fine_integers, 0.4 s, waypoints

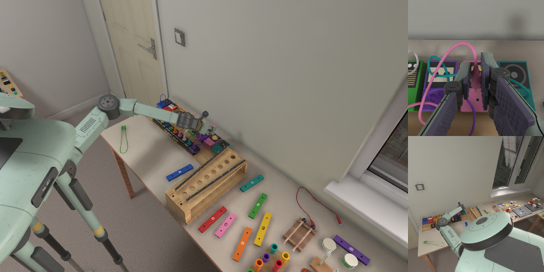R 667 -615 124, 52 -51 -68, -69 -72 0, 11. Base. Camera -392 -653 1108, 71 5 -70, 7 -100 -1
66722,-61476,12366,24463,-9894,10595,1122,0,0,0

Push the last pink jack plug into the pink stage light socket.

66701,-61774,9283,24266,-9863,10800,719,-9,-15,-1
